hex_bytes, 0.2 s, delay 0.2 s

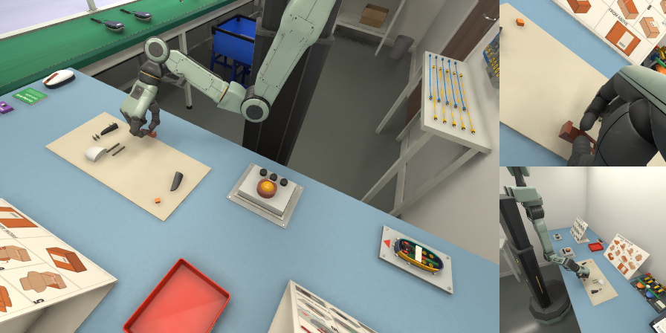R -288 576 603, 0 100 -1, -51 -1 -86, 2, tips 23 40 129, 25 70 131, 8 53 79, -13 49 71. Base. Camera 621, 9 76 64, 99 -11 0

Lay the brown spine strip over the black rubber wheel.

83B8297E581080A801FFF800800800800800800800800800800800800800800800
